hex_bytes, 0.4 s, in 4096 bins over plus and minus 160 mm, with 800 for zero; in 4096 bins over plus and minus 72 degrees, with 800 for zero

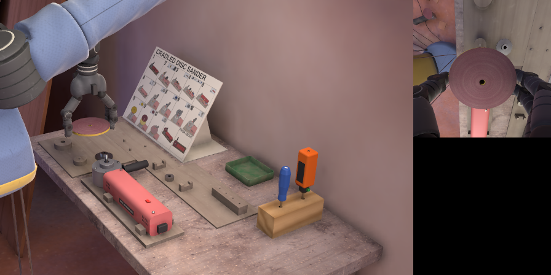R -324 865 1776, 0 100 -1, 82 0 58, 116, tips 0 -72 177, 15 66 178, -15 67 178. Base. Camera 1026, 2 45 89, 100 -5 0

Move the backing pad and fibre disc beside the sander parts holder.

DAF7B485F8008008005618008008008008008008008008008007FF7FE
